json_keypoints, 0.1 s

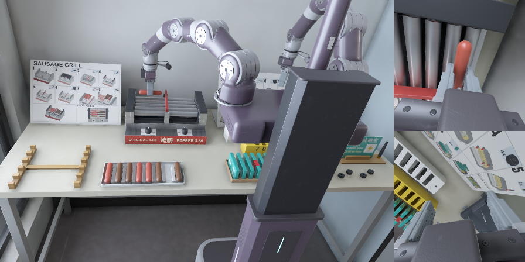R 494 -185 1101, 1 0 -100, 87 -50 1, 94. L 540 470 988, 7 -1 -100, 100 1 7, 21. Base. Camera -786 457 1610, 83 -16 -53, -12 -99 10
{"right": {"points": [493.0, -185.1, 1221.0, 444.3, -156.8, 1100.6, 543.0, -213.8, 1101.3]}, "left": {"points": [531.6, 471.0, 1107.7, 560.7, 470.4, 989.5, 519.8, 470.1, 986.5]}, "base": [0.0, 0.0, 0.000]}

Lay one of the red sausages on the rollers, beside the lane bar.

{"right": {"points": [493.2, -184.9, 1220.9, 444.5, -156.5, 1100.6, 543.2, -213.6, 1101.2]}, "left": {"points": [532.1, 471.6, 1090.0, 559.4, 470.8, 971.7, 522.0, 470.5, 969.0]}}
